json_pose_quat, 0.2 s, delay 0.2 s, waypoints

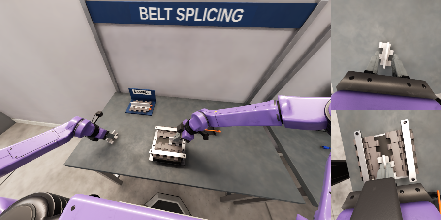R 430 -1 948, -1 46 -89, 100 1 0, 5. L 415 400 905, 37 -10 -92, -24 -97 0, 36. Base. Camera 129 12 1495, 67 10 -73, 15 -99 0
{"right": {"position": [0.430, -0.001, 0.948], "rotation": [0.171, -0.682, -0.691, -0.166], "gripper": 0.005}, "left": {"position": [0.415, 0.400, 0.905], "rotation": [0.025, 0.973, -0.121, 0.194], "gripper": 0.036}, "base": [0.000, 0.000, 0.000]}

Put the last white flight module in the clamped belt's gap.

{"right": {"position": [0.430, -0.001, 0.935], "rotation": [0.169, -0.685, -0.688, -0.170], "gripper": 0.000}, "left": {"position": [0.421, 0.398, 0.891], "rotation": [0.023, 0.975, -0.117, 0.189]}, "base": [0.000, 0.000, 0.001]}
